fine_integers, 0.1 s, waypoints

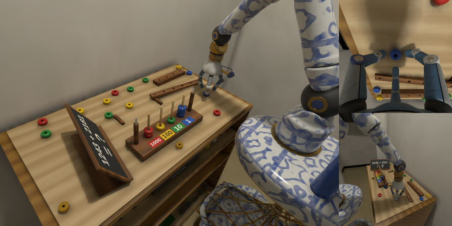R 468 -61 48, 0 0 -100, 50 86 0, 48, tips 0 -31 146, 28 16 147, -28 16 146. Base. Camera 54 682 570, 49 -58 -64, -70 -70 10
46825,-6059,4751,-8170,-30296,-47,4751,0,-3139,14629,2776,1578,14654,-2755,1617,14615,0,0,0

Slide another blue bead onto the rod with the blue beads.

46849,-6058,3823,-8171,-30305,-50,4276,0,-2946,14628,2543,1467,14654,-2582,1497,14616,-15,-13,0
